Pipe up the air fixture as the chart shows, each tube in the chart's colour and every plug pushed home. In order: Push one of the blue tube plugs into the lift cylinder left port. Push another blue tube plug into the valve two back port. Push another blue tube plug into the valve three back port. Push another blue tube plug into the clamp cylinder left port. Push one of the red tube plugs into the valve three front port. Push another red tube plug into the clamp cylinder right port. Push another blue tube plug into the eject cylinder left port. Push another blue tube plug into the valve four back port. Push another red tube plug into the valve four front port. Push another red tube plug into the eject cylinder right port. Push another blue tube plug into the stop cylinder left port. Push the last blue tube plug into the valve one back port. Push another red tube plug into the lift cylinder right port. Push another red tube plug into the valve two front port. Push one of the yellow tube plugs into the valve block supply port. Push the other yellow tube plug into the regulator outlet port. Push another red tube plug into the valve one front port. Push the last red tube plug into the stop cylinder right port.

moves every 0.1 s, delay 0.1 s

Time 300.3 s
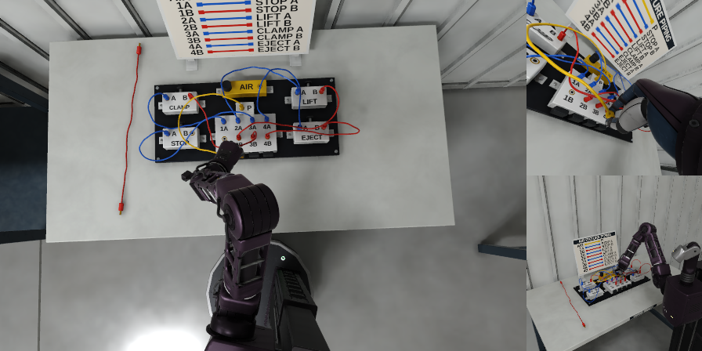C584 R476767299513599504528492596002t509528604i514548606m506538552r491536547l482535543e500673251

R521487557509504525500t506521493i504477490e565532499
R521497561509504525500t506524491i504475488
R521500562509505525500t507526489i506473486
R521500561509505525500t507528488i506471485
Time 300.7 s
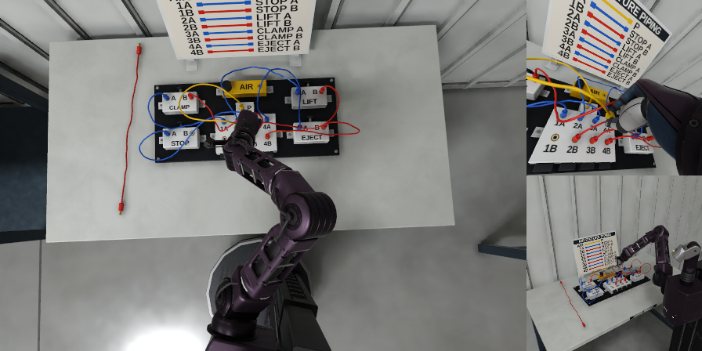C584 R483764322481597515536493593002t509528605i514547606m506538552r491536547l482535543e520685251

R521500561510504525500
R522503562510504525500
R521507560510504525500
R517516552509504523500
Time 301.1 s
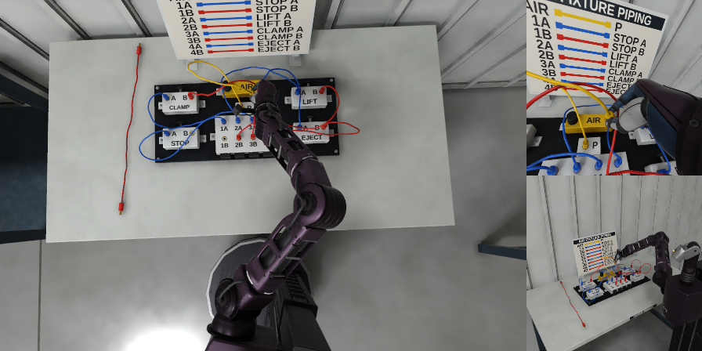C584 R491765346452584527543495590002t508528605i513547606m506538552r491536547l482535543e525699257

R513525540507504519500
R507533524505503511500
R502535512
R498532504501501501500
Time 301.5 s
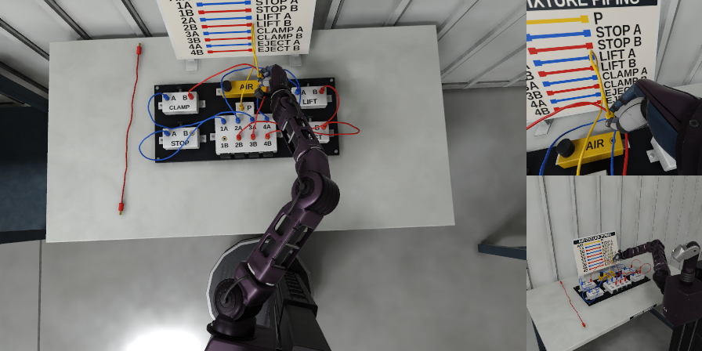C584 R495776357440572534546497589002t508528605i513547606m506538552r491536547l482535543e527717263

R498527500
R497523499t507526490i505474488
R498521499t506518494i504481492
R498519499t505515496i502484494
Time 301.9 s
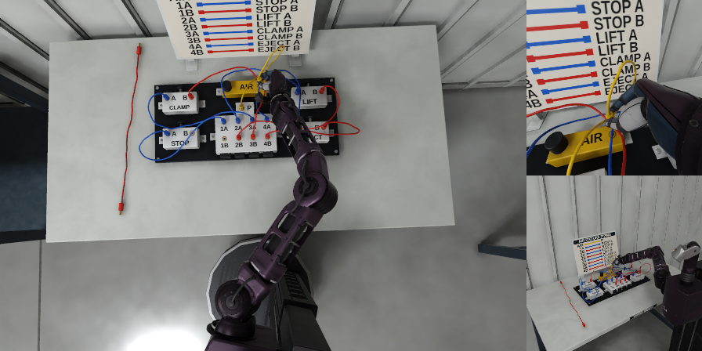C584 R495786358439572534547497588003t509528605i513548606m506538552r491536547l482535543e527727263

R499517499i503484494
R499511498
hold
hold
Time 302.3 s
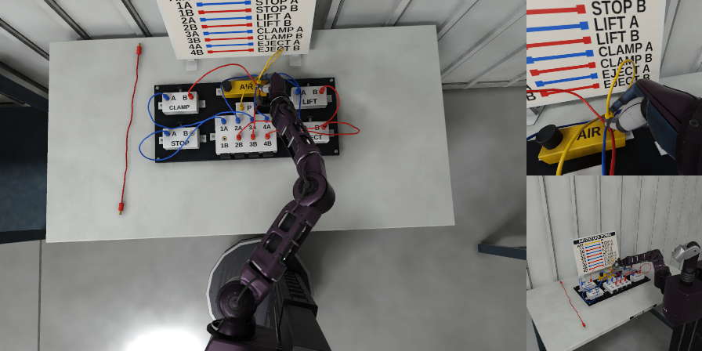C584 R495791358439572534547497588003t510527605i514547607m506538552r491536547l482535543e527732263

hold
hold
hold
R498499499
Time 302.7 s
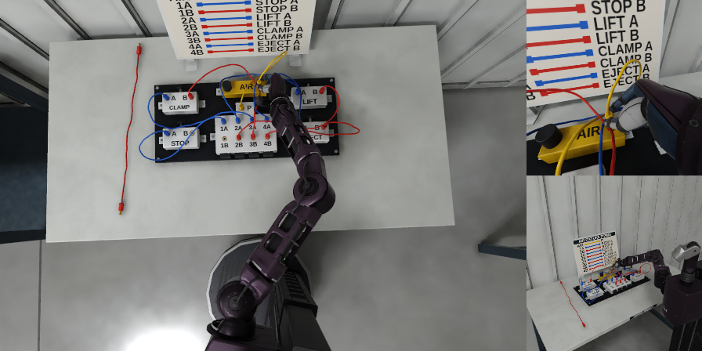C584 R495791358440572534547497588003t510527605i514547607m506538552r491536547l482535543e528731263

hold
hold
R498499499
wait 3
R499499499497500502500
R500499500493500504500
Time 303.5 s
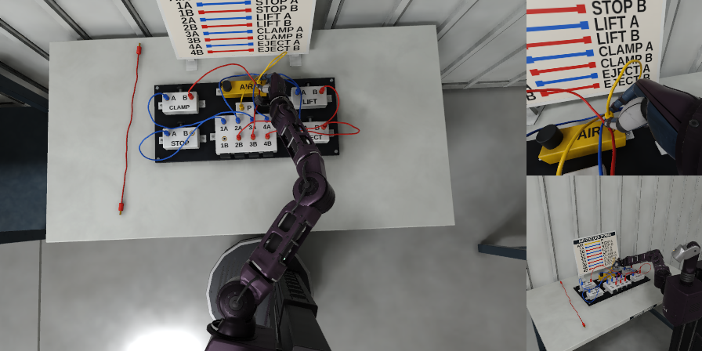C584 R495791358439572533547499588003t510527605i514547607m506538552r491536547l482535543e527730264

R500500501491500505500
R499502501490500505500
R499502499491500503500
R500502498
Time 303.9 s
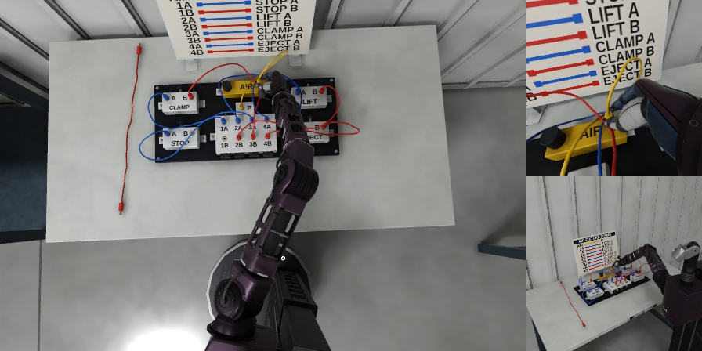C584 R495791358434571524546512588003t510527605i514547607m506538552r491536547l482535543e512719272

hold
hold
hold
hold
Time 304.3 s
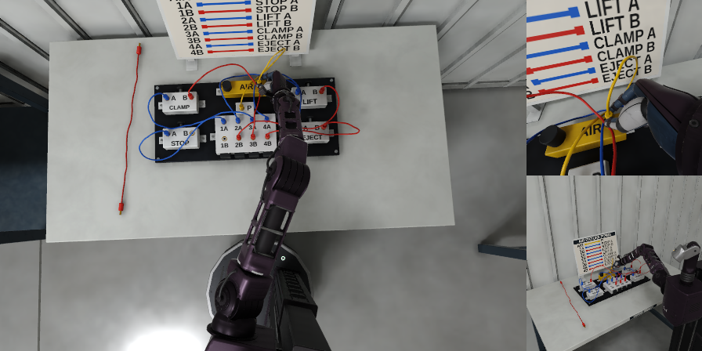C584 R495792358434572523546514588003t510527605i514547607m506538552r491536547l482535543e510719272

hold
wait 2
R499492498
R499486498
R499482498
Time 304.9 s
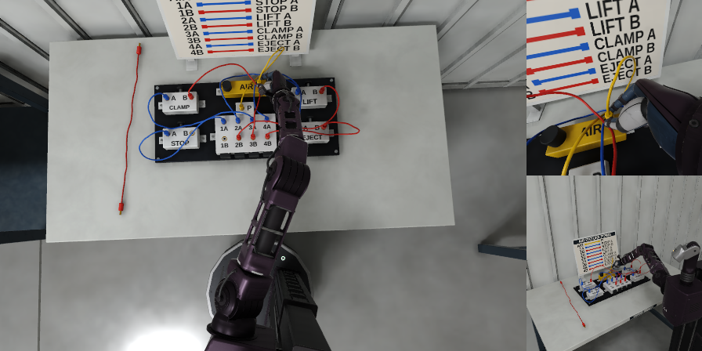C584 R495789358435572523546514587003t510527605i514547607m506538552r491536547l482535543e511717272

R499484498
R499489499500500501500
hold
hold
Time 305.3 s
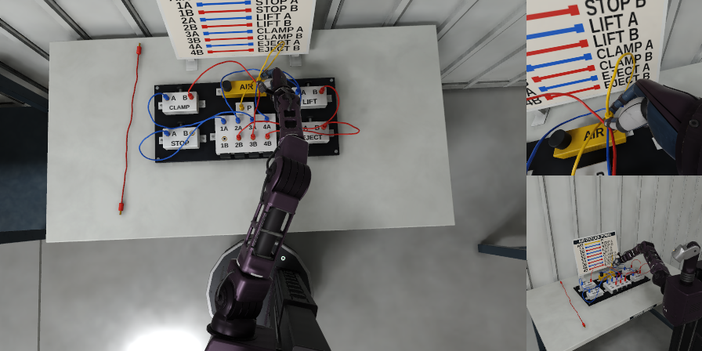C584 R495785358434571523546514587003t510527605i514547607m506538552r491536547l482535543e510714271

hold
hold
hold
hold
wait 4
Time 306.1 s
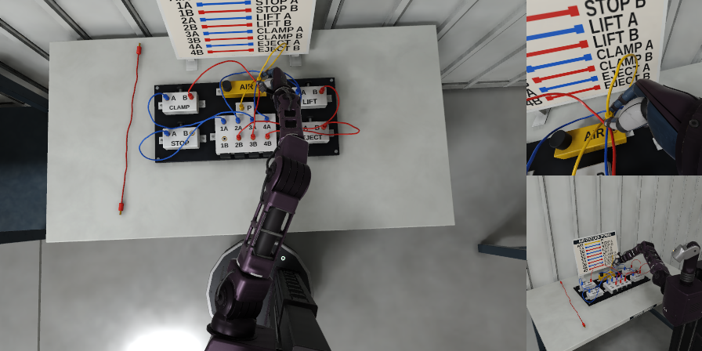C584 R495785358434571523546514588003t510527605i514547607m506538552r491536547l482535543e510714271

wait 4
R499505498503500498500
R499511498505500497500
R499515498506500497500
R499515497505500497500
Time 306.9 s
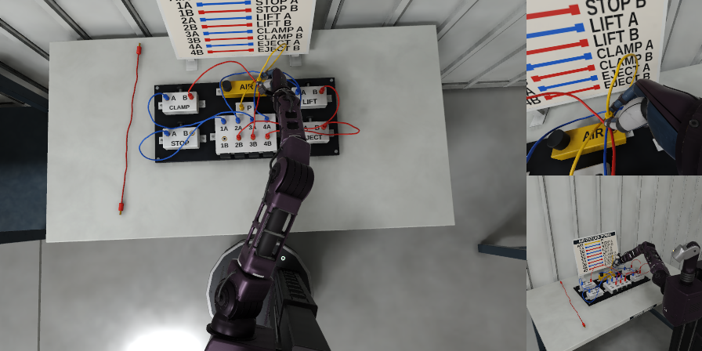C584 R495788358436572526547509588003t510527605i514547607m506538552r491536547l482535543e515718270

R498511497
hold
hold
hold
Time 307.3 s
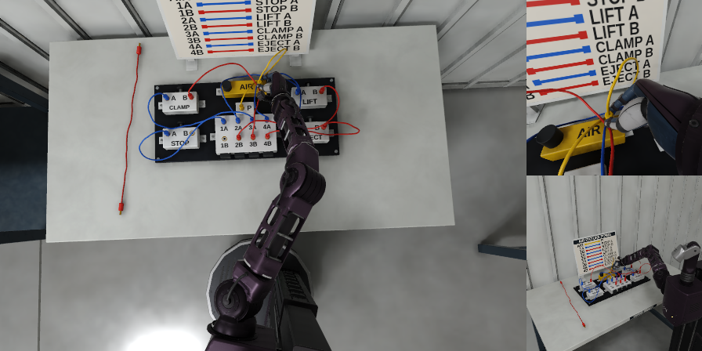C584 R495791358437572529547505588003t510527605i514547607m506538552r491536547l482535543e519723268

hold
hold
hold
hold
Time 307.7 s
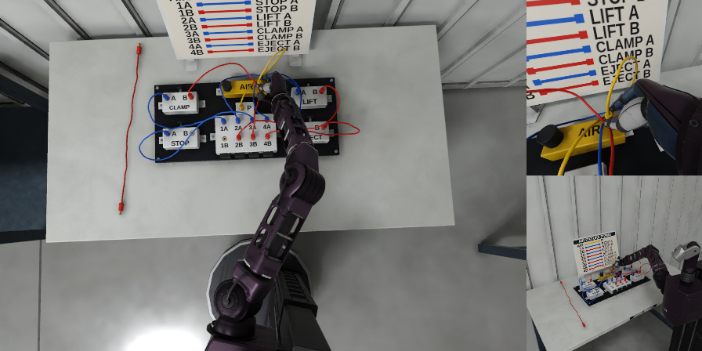C584 R495791358437572529547505588003t510527605i514547607m506538552r491536547l482535543e519722268

R499498499498500501500
R499499500496500502500
R498500500494500503500
R497502499494500503500
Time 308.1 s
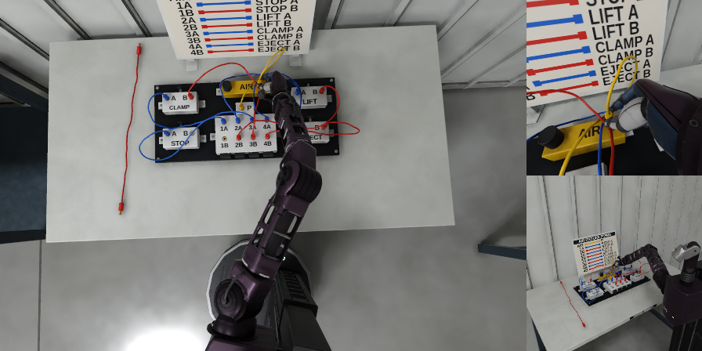C584 R495791358436572526546509588003t510527605i514547607m506538552r491536547l482535543e513719271

R499503498
R500503498
R499504498
R499505499500500500500
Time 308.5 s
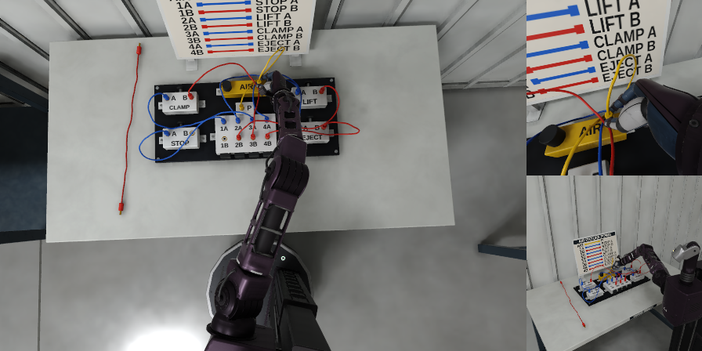C584 R495792358434572523546514588003t510527605i514547607m506538552r491536547l482535543e510719272

hold
R499502499
hold
hold
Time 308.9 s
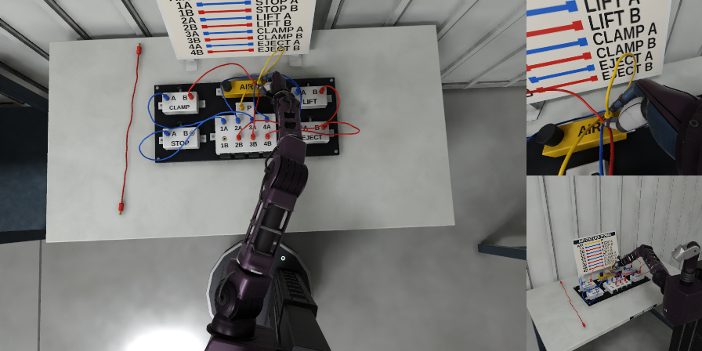C584 R495794358434572523546514588004t510527605i515547607m506538552r491536547l482535543e510720273

Rt504518494i502483493
R499501498t504521492i503479491
R499503498t503519494i501481493
R499505499t503517494i501483493
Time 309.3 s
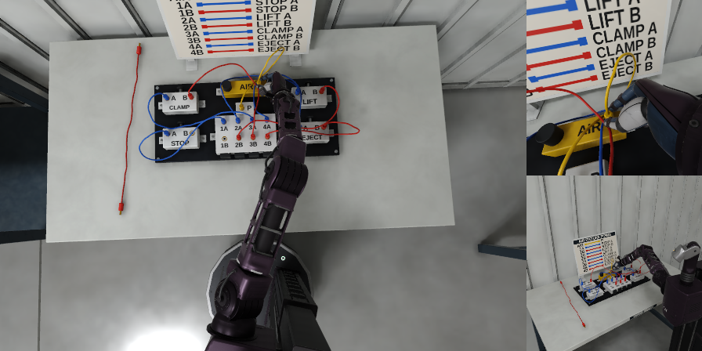C584 R495794358434572523546514588003t511527605i514547607m506538552r491536547l482535543e510721273

R498506499t504520493i503480491
R498506499t504524492i502478490
R498505499t505527490i504476489
R498505498t505530488i505474487
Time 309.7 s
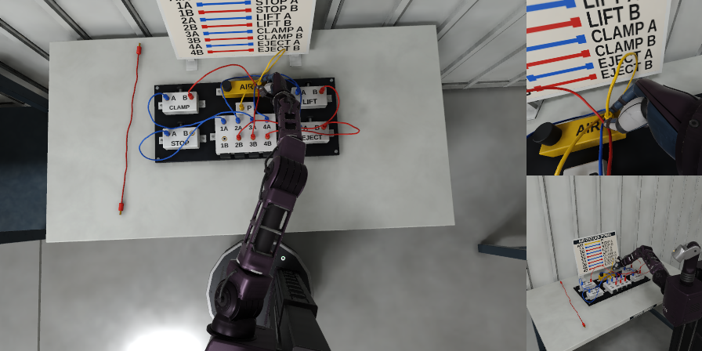C584 R495795358434571523546514587004t511525605i514546606m506538552r491536547l482535543e509722273

R497505498t505532487i506472485
R497507498
R497508498
R497509498
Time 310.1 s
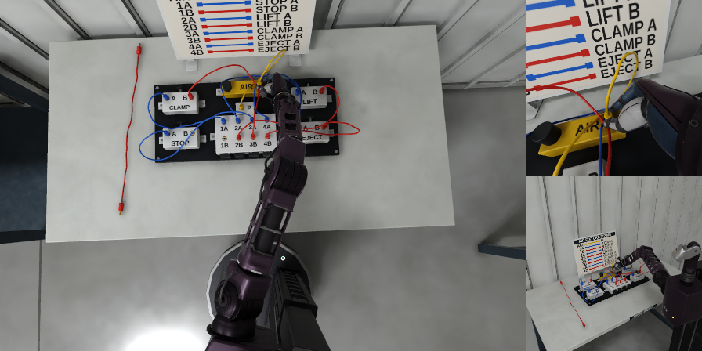C584 R495796358434571524546514587004t511526606i514545606m506538552r491536547l482535543e509723273

R496510498
R496512498
R496513498
R496512498
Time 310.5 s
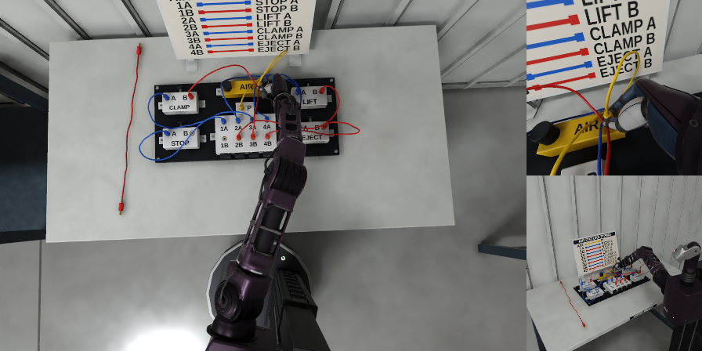C584 R495797358434571524547514587004t513526606i514546606m506538552r491536547l482535543e509724273

R496512497
hold
R495510498
hold
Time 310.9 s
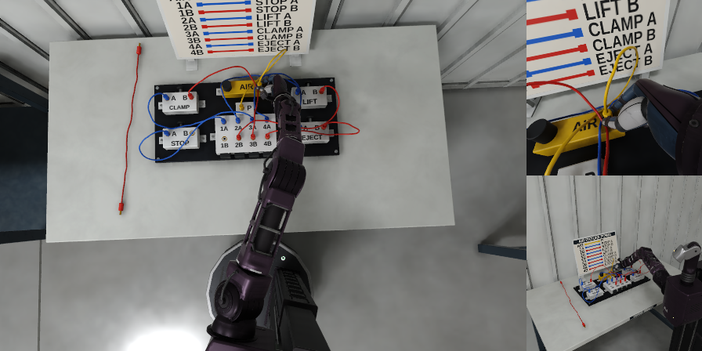C584 R496798358434571524547514587004t514526606i514546606m506538552r491536547l482535543e509725274

hold
R496504499
R496500499
R496497499
R497496499t502531487
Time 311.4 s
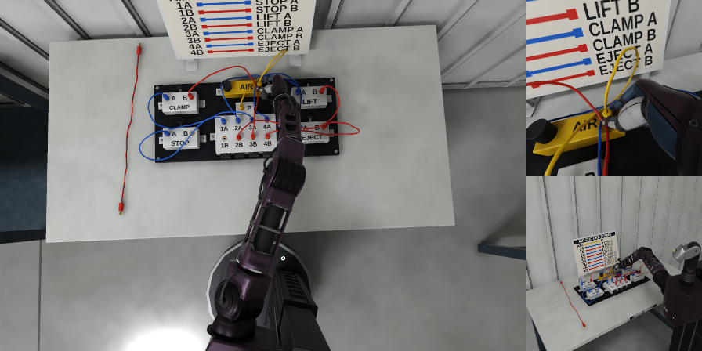C584 R495798358434571523546514588004t513526606i514546606m506538552r491536547l482535543e509724273

R497497499t502523491i504480491m500499503r500500501l500500501
Rt501507497i501497497m500499505r500499503l500499502
Rt501496499i500509499m500499508r500498507l501498506
Rt501494499i499511499m500499507r500499504l500499504
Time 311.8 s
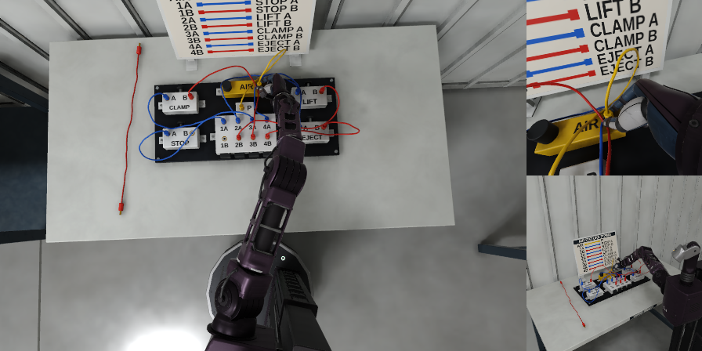C584 R495797358434572523546514587004t512526605i513549606m506537556r492535549l482534544e509723273

Rt501494499i499511499
Ri499505500r500500502l500500501
Rt500499500i500501500r500499503
hold
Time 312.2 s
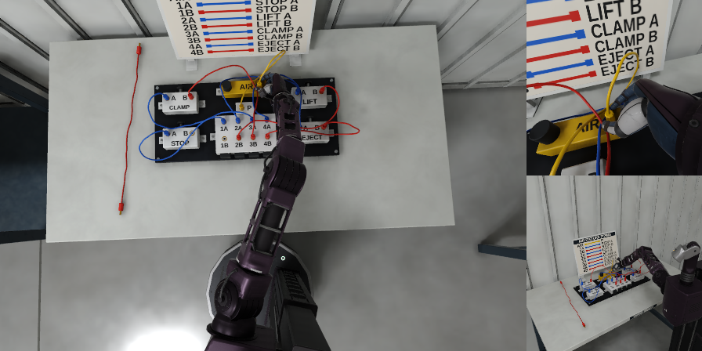C584 R495797358434572523546514588015t513520604i512559605m506536562r492534554l482534548e509723273

Ri500499500r500500501l500500501
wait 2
R504492497
R508482495
R512471494
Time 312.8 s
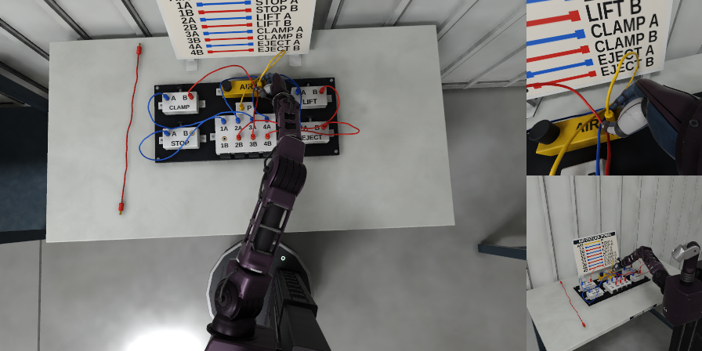C584 R496796358434572523546514588014t513521604i513558605m506536562r492534555l481533549e510721273

R511463494
R509452495
R507442496
R505436496
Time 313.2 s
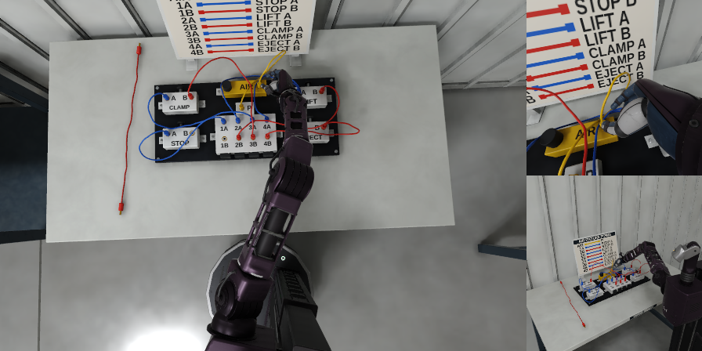C584 R500781356434572523547514587014t513521604i513558605m506536562r492534555l481533549e511707269

R504435496
R503438497
R502443498
R500455498
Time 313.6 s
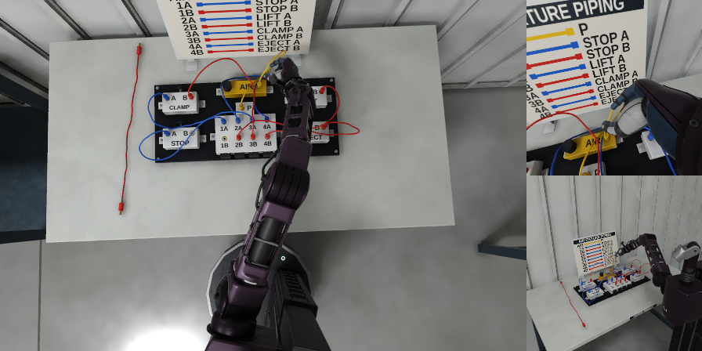C584 R502757355434572523547514587014t513521604i513558605m506536562r492534555l481533549e506693265

R499469498
R499484499
hold
hold
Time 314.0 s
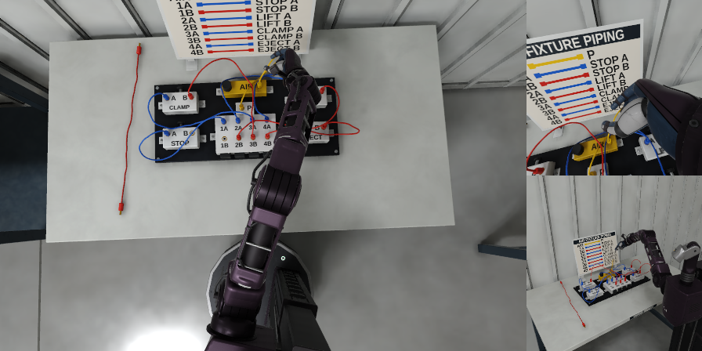C584 R502746355434572523546514587014t513521604i513558605m506536562r492534555l481533549e503689263

hold
hold
R499499498 B502499497
B510497487
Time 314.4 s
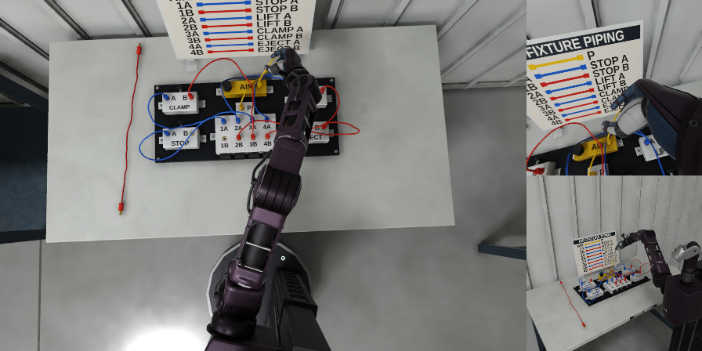C584 R503746355434572523546514587014t513521604i513558605m506536562r492534555l481533549e503689264

B521493472
B533489457
B542485445
B550482435
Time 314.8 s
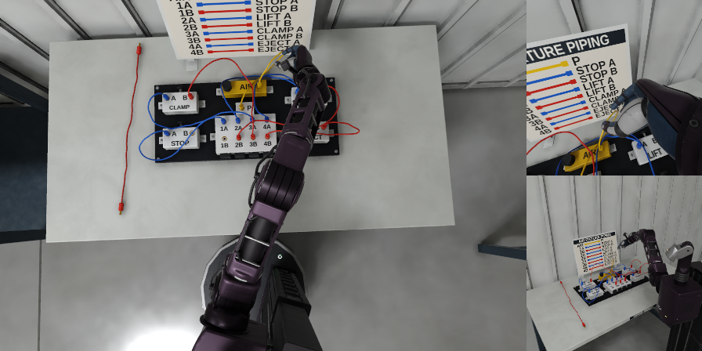C584 R514746359437572530556514582014t513521604i513558605m506536562r492534555l481533549e504689268

B554479428
B557478423
B557478424
B555479426
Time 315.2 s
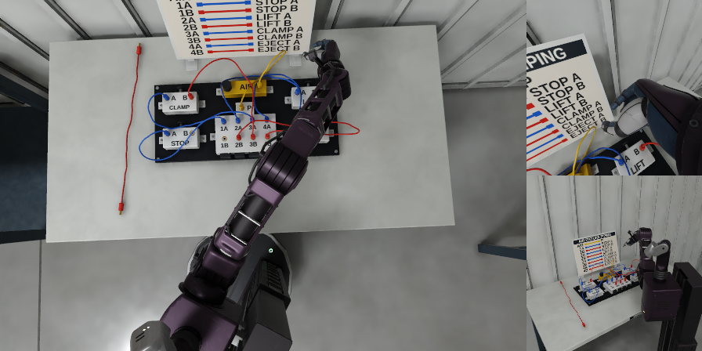C584 R536746364445572543572514568014t513521604i513558605m506536562r492534555l481533549e507689277

B550481433
B545484440
B536487453
R500499497500500500500 B526491466
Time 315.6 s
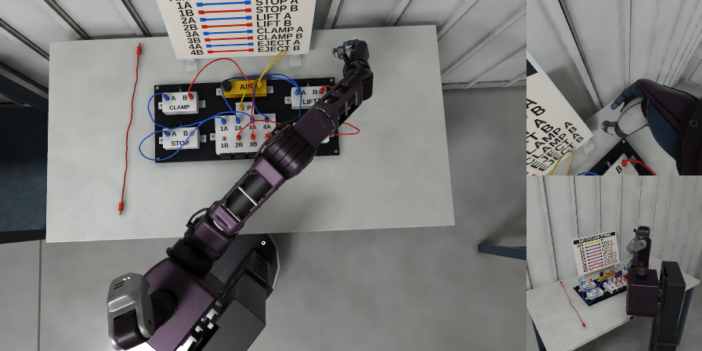C584 R554746364453572552583514554014t513521604i513558605m506536562r492534555l481533549e511689283

R499499498 B513495482
hold
hold
hold
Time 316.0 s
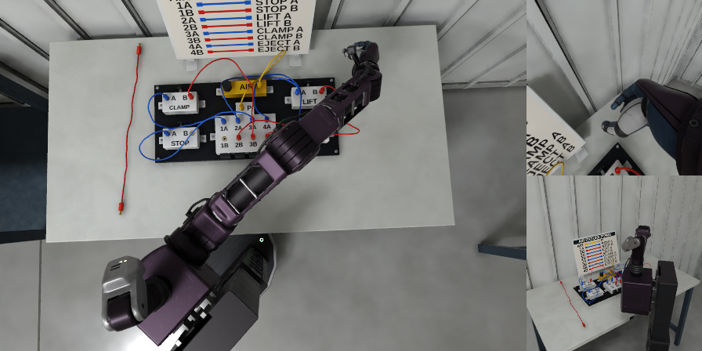C584 R558746364455572553584514552014t513521604i513558605m506536562r492534555l481533549e512689284

hold
hold
hold
hold
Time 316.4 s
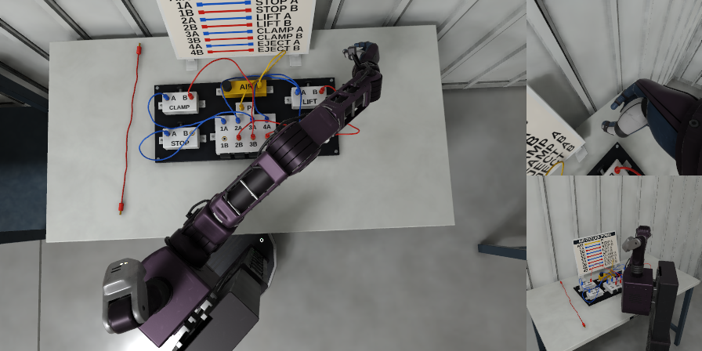C584 R558746364455572553584515552014t513521604i513558605m506536562r492534555l481533549e512689284

hold
R488500501501497497500
R475500503502493493500
R456500505504489486500
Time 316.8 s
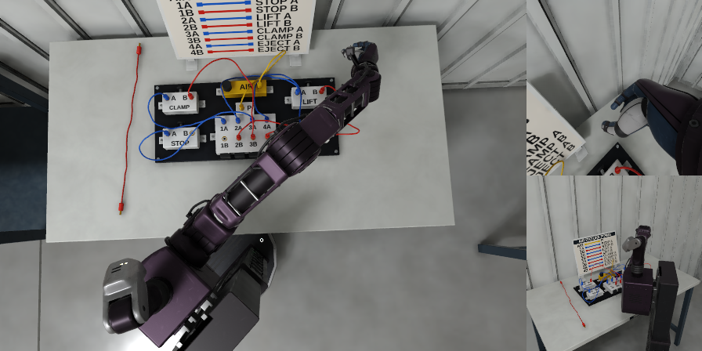C584 R554747364456573552583511555014t513521604i513558605m506536562r492534555l481533549e511687283

R442500506505487480500
R431502507506485477500
R428502507507484476500
R429502508508483476500e533532478
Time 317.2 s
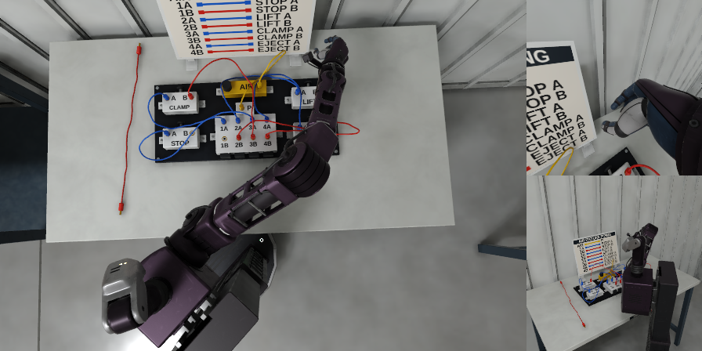C584 R531747367467580551571485569014t513521604i513558605m506536562r492534555l481533549e520687269

R429501509509482476500e522531496
R428501510509482477500
R426501509510482477500
R428502508510482478500
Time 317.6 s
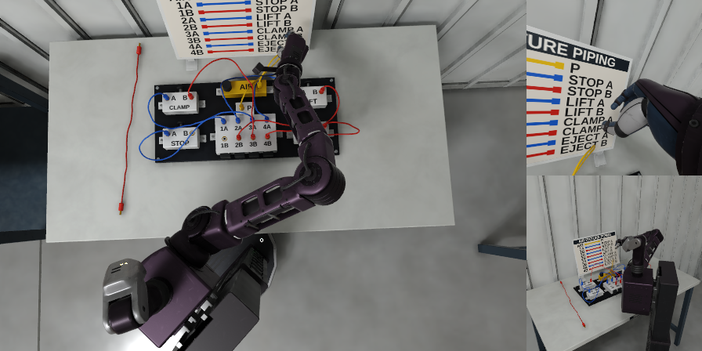C584 R504748371481582554544458579014t513521604i513558605m506536562r492534555l481533549e525697270

R429502508510481479500
R428503508509480479500
R429504508509480479500
R430509508508479479500e483519536
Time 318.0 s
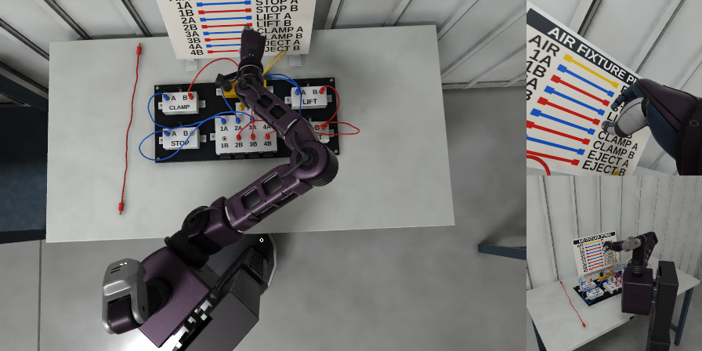C584 R478749374490579560508440580014t513521604i513558605m506536562r492534555l481533549e522704282

R431514508508479480500e481524537
R432519508507478480500
R433521508506478480500
R433522508505477480500
